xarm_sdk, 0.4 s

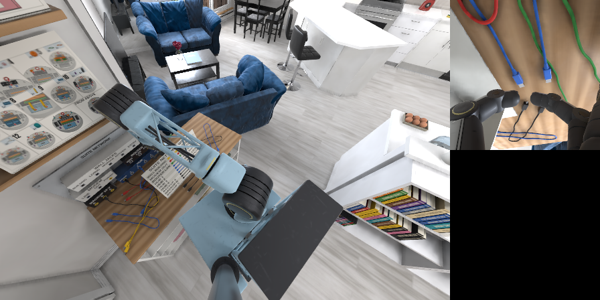R 716 62 877, 3 -30 -95, 100 -8 6, 16, tips 0 -21 158, 30 125 157, 0 19 160, -30 125 157. Base. Camera -7 158 1898, 41 -35 -84, -65 -76 0
arm.set_servo_cartesian([716.2, 62.4, 877.2, 176.6, 17.3, 84.7])
arm.set_gripper_position(90)
arm.move_thumb(0.0, -20.7, 157.6)
arm.move_index(30.3, 125.0, 156.7)
arm.move_middle(0.0, 18.8, 160.1)
arm.move_ring(-30.3, 124.8, 156.8)
base.move(0.0, 0.0, 0.0)

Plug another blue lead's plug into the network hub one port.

arm.set_servo_cartesian([701.8, 80.2, 878.6, 176.4, 24.0, 87.8])
arm.set_gripper_position(93)
arm.move_thumb(0.0, -20.9, 157.7)
arm.move_index(30.3, 124.9, 156.8)
arm.move_middle(0.0, 19.2, 160.2)
arm.move_ring(-30.3, 124.8, 156.9)
base.move(0.2, 0.0, 0.0)
